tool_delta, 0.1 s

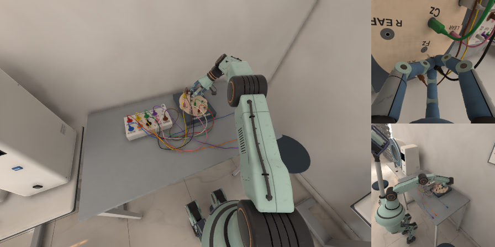R 50 543 660, -63 77 -9, -77 -64 -8, 3, tips 0 -5 144, 10 3 146, -12 4 146. Base. Head -22 52. Camera 629, 0 79 61, 100 0 0

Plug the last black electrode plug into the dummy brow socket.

R501498502500500500499t500509495i479492487m521492487 B500500500
